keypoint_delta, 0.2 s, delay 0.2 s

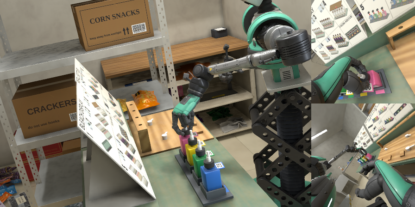R 287 524 1658, 45 1 -89, -89 1 -45, 51, tips 15 14 124, 24 80 126, 6 80 125, -10 40 66, -21 39 60. L 12 579 1247, 2 100 -1, 89 -1 45, 24, tips 16 -26 124, 24 -64 125, 6 -66 125, -10 -41 57, -21 -41 52. Base. Camera 707, -6 34 94, 99 17 0

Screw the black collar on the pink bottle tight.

R500500500495500497503500501t500500500i500500500m499499500r500500500l500500500 L502502497486501476508500530t502471490i497515495m499514494r499499499l500500500 B500500500
